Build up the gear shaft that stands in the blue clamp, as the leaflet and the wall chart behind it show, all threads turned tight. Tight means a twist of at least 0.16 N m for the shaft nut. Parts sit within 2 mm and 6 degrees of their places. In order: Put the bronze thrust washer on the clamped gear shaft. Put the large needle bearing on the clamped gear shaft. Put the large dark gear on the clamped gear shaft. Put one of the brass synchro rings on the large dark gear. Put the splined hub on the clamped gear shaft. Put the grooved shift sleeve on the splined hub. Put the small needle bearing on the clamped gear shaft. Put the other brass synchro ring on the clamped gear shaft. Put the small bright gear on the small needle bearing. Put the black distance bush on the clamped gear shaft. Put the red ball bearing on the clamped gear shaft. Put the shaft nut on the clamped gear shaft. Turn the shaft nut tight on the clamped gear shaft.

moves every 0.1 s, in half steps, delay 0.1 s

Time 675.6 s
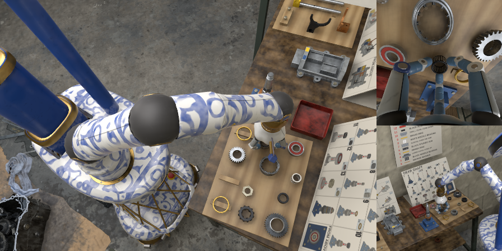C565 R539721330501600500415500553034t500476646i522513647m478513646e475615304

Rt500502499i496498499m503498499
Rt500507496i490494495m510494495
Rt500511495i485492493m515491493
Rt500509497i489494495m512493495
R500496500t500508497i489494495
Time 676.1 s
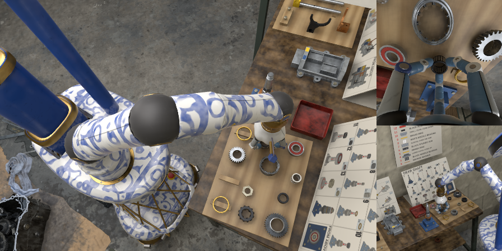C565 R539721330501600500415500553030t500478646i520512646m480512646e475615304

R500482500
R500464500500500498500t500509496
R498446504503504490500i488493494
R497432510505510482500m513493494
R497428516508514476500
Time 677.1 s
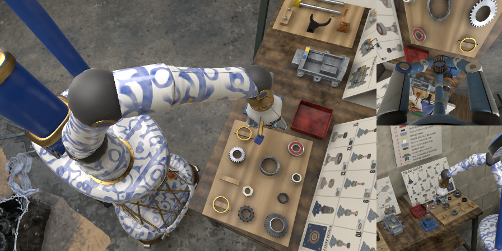C565 R539692338527596507431515571030t500478646i520512646m480512646e455598308

R503422546510530501500t500511495i485492492m515491492
R505424552507530508500t500512495i485491492m516491492
R506434559505528516500
R508446563501526522500
R510462567498524526500
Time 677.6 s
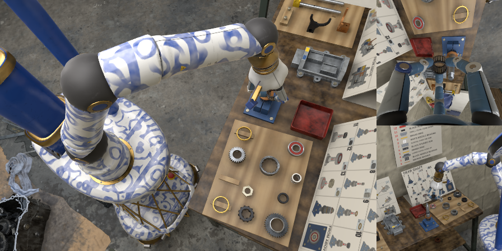C565 R540673351523597506452506588029t500478646i520511646m480512646e452596314

R512478569496520528500
R510498565494514526500
R507512555494510524500
R504514532497506514500
hold
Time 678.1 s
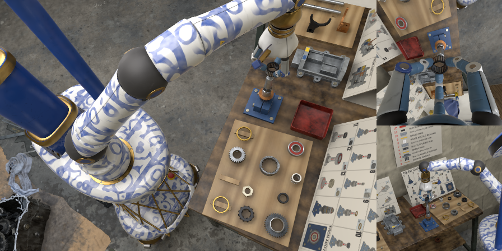C565 R541670367501600500465501594029t500478646i520511646m480512646e469609326

hold
hold
R498514500
R498530498502500498500
R498548498
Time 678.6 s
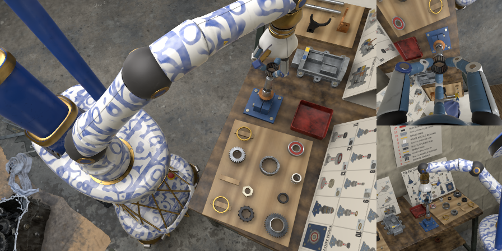C565 R541673368501600500466500594029t500478646i520511646m480512646e471610327

R500562498
R500568498
R500564498500500498500
R500548500
R498536500
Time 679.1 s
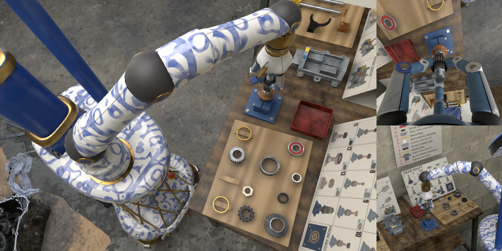C565 R542689367502600500466500594029t500478646i520511646m480512646e472611325

R498532500
R500532500
R500532500
R500532500i485493493
R500526500
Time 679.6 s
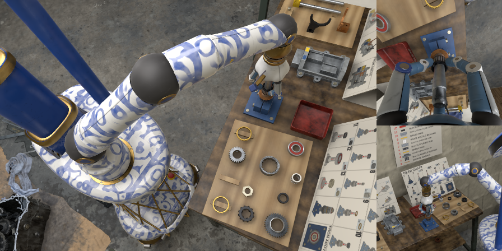C565 R542698367502600501466500594029t500478646i520511646m480512646e474613325

R500520500t500509496i488494495m512494495
R498510500t500503499i496498499m504498499
Rt500499500i501500500m499500500
Rt500499500i501500500m499501500
R500500500t500498500i502501500m499501500
Rt500498500i502501500m499501500
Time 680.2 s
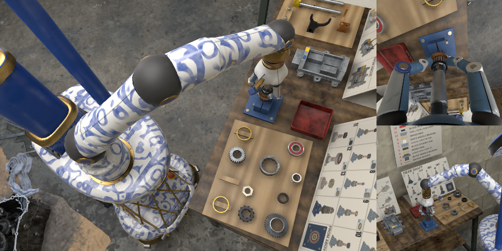C565 R542702368502600501466500594034t500476646i521512646m478513646e475614325

Rt500495500i504502500m496502500
hold
hold
Rt500498500i502501500m499501500
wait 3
R500480500t500494500i505503500m495503500
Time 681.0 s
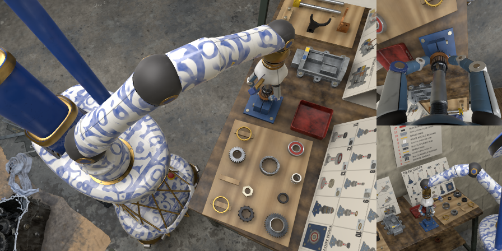C565 R542702368502600501466500594044t500470646i526515647m474515647e475614325

R500456500t500489500i510506500m490506500
R500432500t500485500i514508500m486508500
R500414498
R500402494500500498500i506504500
R499408484501500492500
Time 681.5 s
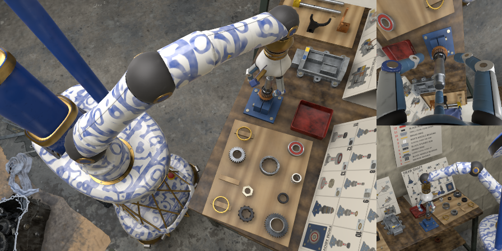C565 R542688367503600501466500594072t500456647i538522647m462522647e472611325

R497444452499500480500t500499500
R495480418500500470500
R494504399500500468500
R495518395500500468500
R494526399500500472500
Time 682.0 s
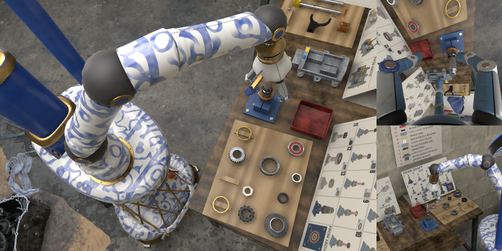C565 R542676352522597501466507594077t500454646i540523647m460523647e456598317

R494528399500500476500
R496532402499500480500
R498536400499500486500
R498536402499500492500
R498538404
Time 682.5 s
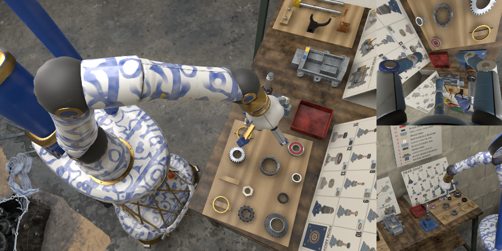C565 R541684325542591501468514594077t500454646i540523647m460523647e443592309

R500540404500500502500
R500542404499500508500
R500544404499500516500e533522458
R502544406499502520500
R504546406498502524500
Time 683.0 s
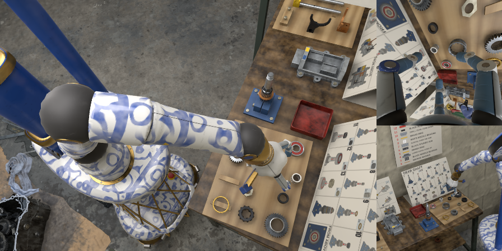C565 R541696299538592501467513594077t500454646i540523647m460523647e448596299

R502548406498500528500
R502548412500500532500
R501550416500500534500
R503546426498500530500
R504538444498500524500
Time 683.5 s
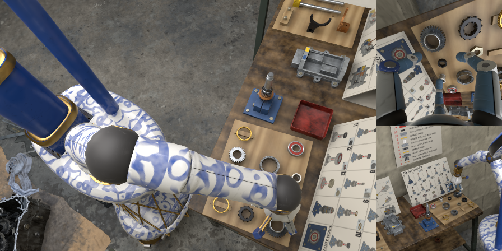C565 R541709274512599501465503594077t500454646i540523647m460523647e462609285

R502520470499500514500
R501508490
hold
hold
R498518500
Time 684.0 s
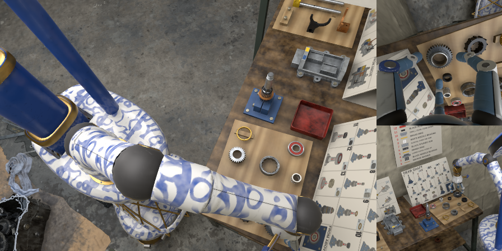C565 R541714266500600500465500594077t500454646i540523647m460523647e469618281

R498534500
R498538500
R498530500
R500520500
R500514500
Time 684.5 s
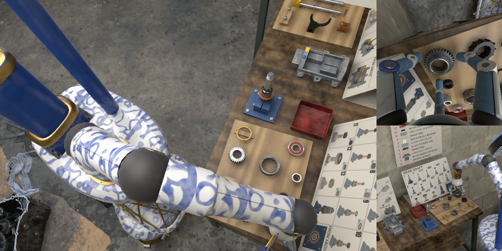C565 R541721266500600500465500594077t500454646i540523647m460523647e470620281

R500508500
hold
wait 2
Rt500505500i496497500m504497500
hold
Rt500505500i496497500m504498500
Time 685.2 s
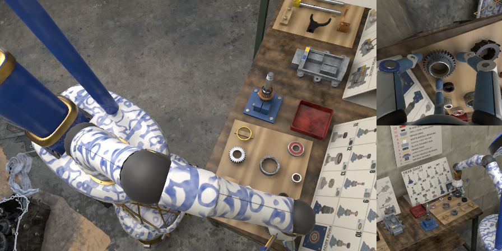C565 R541723266500600500465500594076t500454646i539523647m460523647e471621280

Rt500505500i496497500m504498500
Rt500505500i495498500m504498500
Rt500501500i499500500m504498500
Rt500501500i498499500m501499500
Rt500510498i488493497m511493497
Rt500519495i477487492m522488493
Rt500524492i471483488m528484488
R500488502
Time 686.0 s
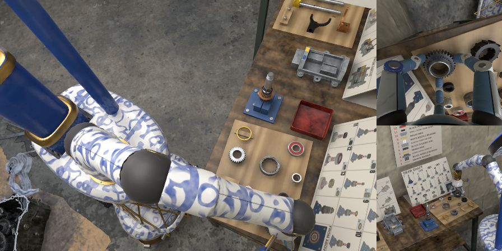C565 R541723266500600500465500594062t500461647i534520647m466519646e471621280

R500470502
R499448508498500494500m527484489
R497426520499500482500
R495418540500500474500
R496422560502500470500
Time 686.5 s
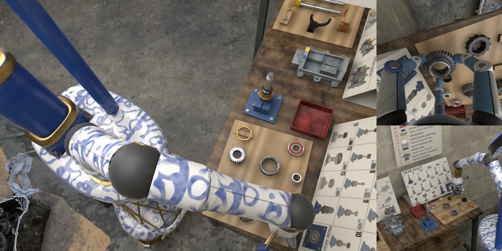C565 R541714268507600500465503594061t500462646i534520646m467519646e466614282

R497430574502500470500
R497436582500500472500
R496442588502500474500
R498446592501500478500
R498448590501500482500
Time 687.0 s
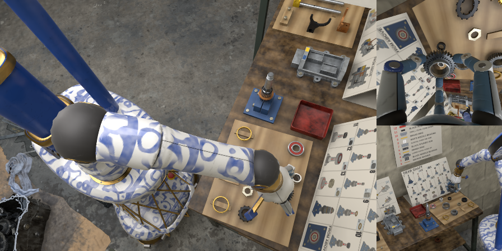C565 R541695288533594500467512594061t500462646i534520646m467519646e449597294

R500450594501500486500
R500454594
R502456594500500498500
R502458596500500502500
R502460598501500508500
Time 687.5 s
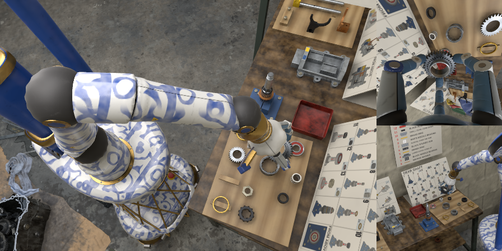C565 R541683313543590500469515594061t500462646i534520646m467520646e441591307

R502462598501500514500
R502466598501500518500
R504468600501500522500
R506472601500500526500
R506478601500500528500
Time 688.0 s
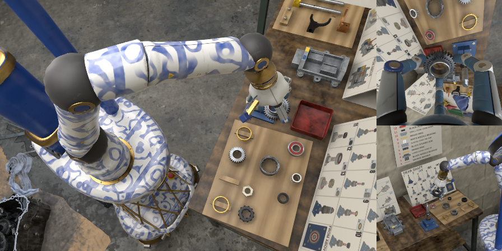C565 R541673340530595500468511594061t500462646i534520646m467520646e448594313

R506486601500500532500
R504498594500500530500
R503512574500498526500
R501514548501498518500
hold
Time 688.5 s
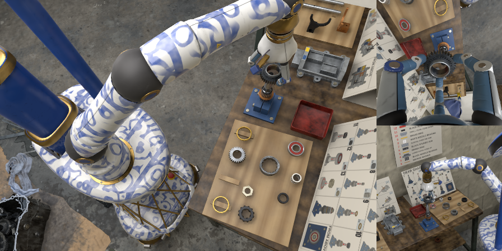C565 R542671365503600499466502594061t500462646i534520646m467519646e469608325

hold
hold
R500498500i473482488
R500506500
R500518498502500500500
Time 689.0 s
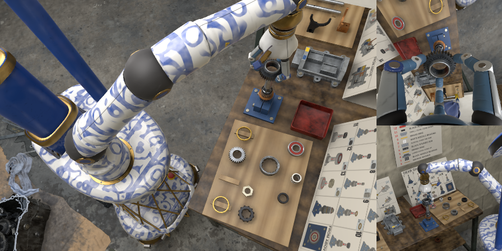C565 R542673368500600500465501594061t500462646i534520646m467519646e471611326

R500536498
R500552500
R500566500
R500574500
R500568498
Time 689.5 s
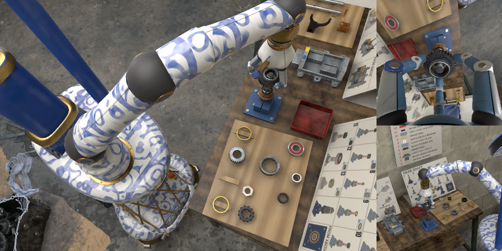C565 R542685368500600500465500594061t500462646i534519646m467520646e473612325

R498554500
R498540500
R498532500
R500524498
R500518498
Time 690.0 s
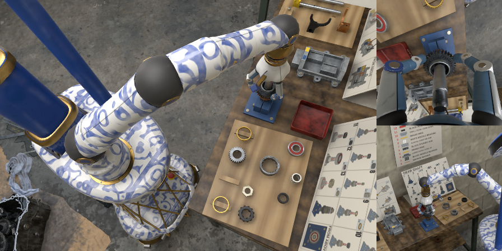C565 R542699368500600500465500594061t500462646i534519646m467520646e476615325

R498514500t500511497i485491496m514491496
R498506500t500501500i499500500m501500500
R500500500t500499500i501500500m499500500
Rt500499500i501501500m499501500
Rt500498500i501501500m499501500
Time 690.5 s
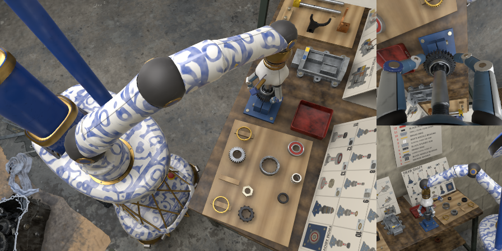C565 R542703368500600500465500594065t500460647i536520647m465520647e477616325

Rt500497500i502501500m498501500
Rt500494500i505503500m495503500
Ri504502500
Ri503502500m496502500
hold
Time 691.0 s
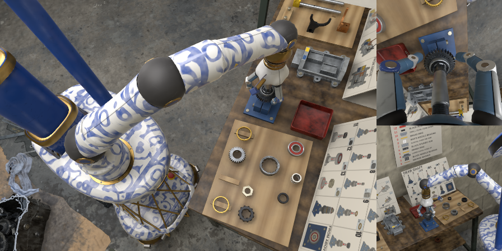C565 R542702368500600500465500594075t500455646i540523647m461523647e477616325

hold
hold
R500480500
R500458500
R500434500
R500416500
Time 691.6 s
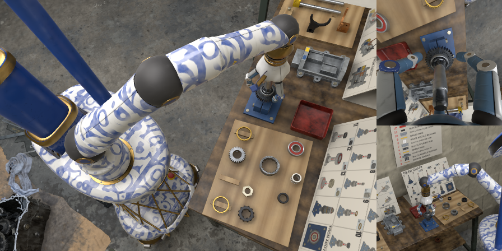C565 R542697368500600500465500594076t500454646i540523647m460523646e475615325

R498404500502500498500
R498404500502500494500t500503500i497499500m502498500
R494408496505498484500t500505500i496498500m504497500
R491414489508494474500
R476430468508490468500t500505500i496497500m504498500
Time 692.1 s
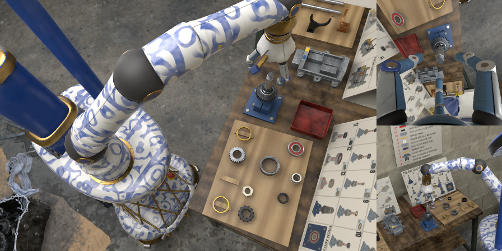C565 R542672367509599504464500593071t500457646i538522647m462522647e468607324

R463456450508490468500i496497499m504498499
R456504441506488472500t500509498i488493497m512493497
R456550441501488478500t500502500i497499500m502499500
R461576445499488486500t500499501i501501501m499501501
R467584452496486494500t500496501
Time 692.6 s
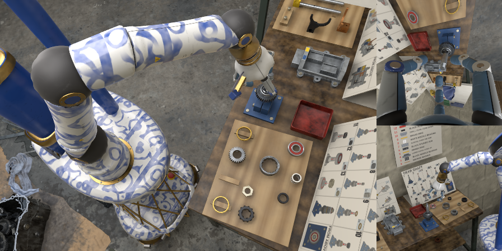C565 R532671354533594510455506589054t500464646i530517646m470517645e442591315

R471590458494486502500
R474592462491486509500
R478592469491486517500
R484592473488488523500
R487592477488490527500
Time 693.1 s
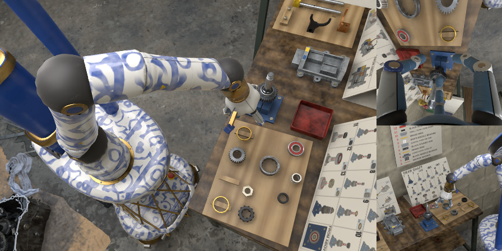C565 R525696344525596509443508582061t500461646i533519647m467519647e444592312

R489588483488490529500e580544499
R493574488488492527500
R497560492490496523500
R498534496495498514500
hold
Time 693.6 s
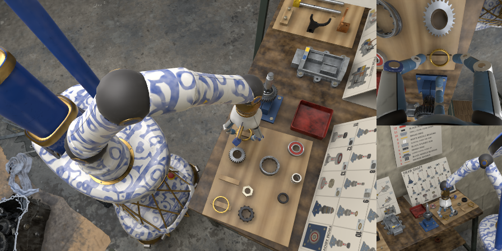C565 R523716340501600500437500578061t500461646i533519647m467519647e463603310

R498500500
hold
R500502500
R500516500
R500532498
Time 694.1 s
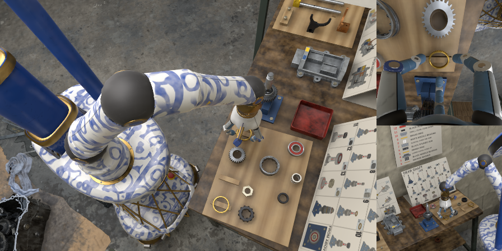C565 R523717340501600500437500577061t500461646i533519647m467519647e465604311

R502534498
R500524498
hold
R500502500
hold
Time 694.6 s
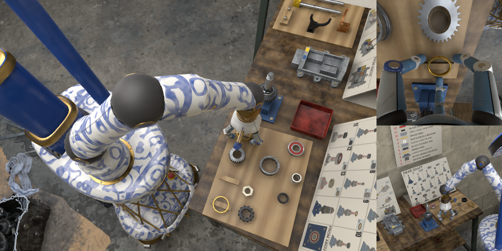C565 R523724339501600500437500577061t500461646i533519647m467519647e469607311

hold
Rt500503500i497498500m502498500
Rt500505500i496497500m504497500
Ri496497500
Rt500505500i495497500m504498500
Rt500505500i495498500m504498500
Rt500505500i498499500m504498500
Rt500502499i496498499m504498499
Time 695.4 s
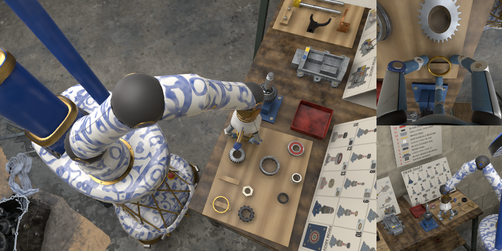C565 R523724339501600500437500577050t500468647i528516647m471517647e469607311

Rt500506498i491494497m509495497
Rt500510496i485491494m514492494
Rm514492495
R500496500
R500482500t500510497
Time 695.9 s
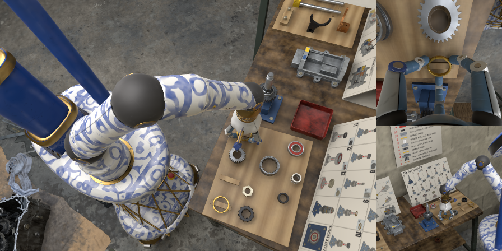C565 R523724339501600500437500577047t500468646i527515646m472516646e469607311

R500462500
R502442504503502490500i486493495
R503428508507506480500
R505418514510510475500
R511412519510512473500
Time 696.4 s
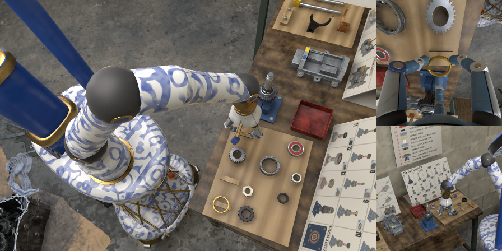C565 R524710341511599503439504579047t500468646i527515646m472516646e460601310

R514408525510514477500
R516408527509516483500
R522408531509518491500
R526410536506516498500
R531414546503516510500
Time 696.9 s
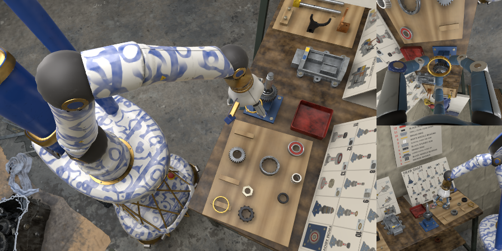C565 R529685348528596508452507588047t500468646i527515646m472516646e444592313

R537422554499516518500
R546448563494516526500
R550478567492512530500
R544512557492510528500
R531530544494506524500
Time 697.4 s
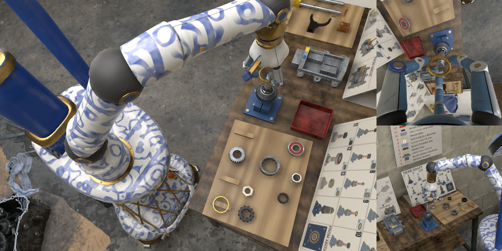C565 R539671364509600502464501593047t500468646i527515646m472516646e460601320

R515524523495504514500
R506512506
R500502500500500500500
hold
R500502500
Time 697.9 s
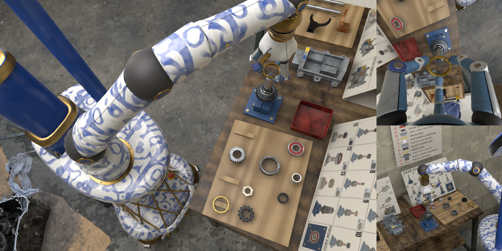C565 R542675368500600500466500594047t500468646i527515646m472516646e472611326

R500514500
R500528498
R500548498
R498562500
R498572500
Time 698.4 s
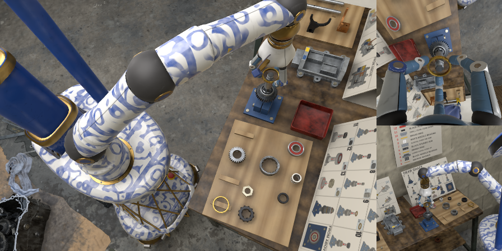C565 R542683368500600500466500594047t500468646i527515646m472516646e472612326

R500572500
R500562500
R500548500
R498532500
R498520498t500508498i489494497m510495497
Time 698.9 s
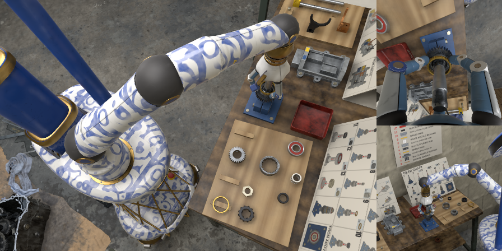C565 R542699368500600499466500594047t500468646i527515646m472516646e476615326

R500510498t500503499i496498499m504498499
R500502500t500499500i501500500m499500500
Rt500499500i501501500m499501500
Rt500498500i501501500m498501500
Rt500498500i502501500m498501500
Rt500495500i505503500m496503500
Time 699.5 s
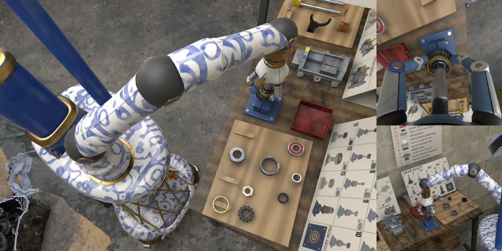C565 R542701368500600500466500594052t500466646i529516647m470517646e476615325

Ri506504500m495503500
hold
Ri502501500m499501500
hold
Ri499500500
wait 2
R500480500
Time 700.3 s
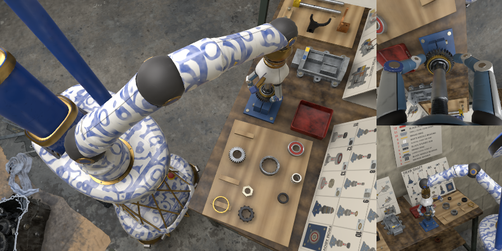C565 R542701368500600500466500594062t500461646i534520647m466520646e476615326

R500456500
R500432500
R500412500500500498500
R498400498500498496500
R497400490501498490500t500502500i498498500m502499500
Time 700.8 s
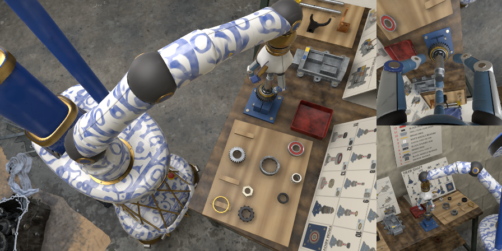C565 R542685368501600500466501594062t500461646i534520647m466520646e473612325

R488420463501498480500i496498499m503498500
R480448433500498472500t500506499i492495498m508495499
R474484410500496470500t500501500i498499500m501499500
R474516404500496472500i501501501
R476536404500496474500
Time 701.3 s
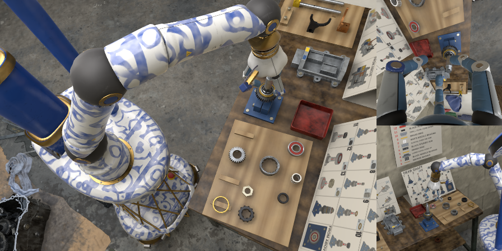C565 R538671352523597501464508593052t500465646i529517646m471517646e455597317

R474542406499494478500
R474548408499494482500
R478550410499494488500
R478552410496494494500
R478554410496496498500
